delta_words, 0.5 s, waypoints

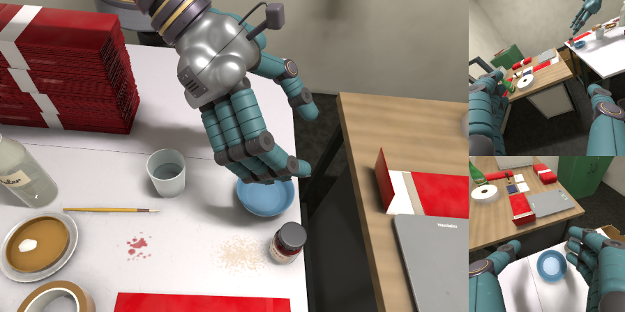R 122 383 308, 71 62 -34, -43 0 -90, 116, tips 0 -81 232, 37 64 234, 0 64 234, -37 64 234. L 493 307 968, -4 28 -96, -90 41 16, 202, tips 0 120 232, 37 -117 234, 0 -117 234, -37 -117 234. Camera 573, 6 82 57, 100 -7 0

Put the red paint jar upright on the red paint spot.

R left 13 down 16 near 59 tipaway 7 cw 19 tipleft 8 close 20t500514500i500496500m500496500r500496500 L right 0 tipaway 0
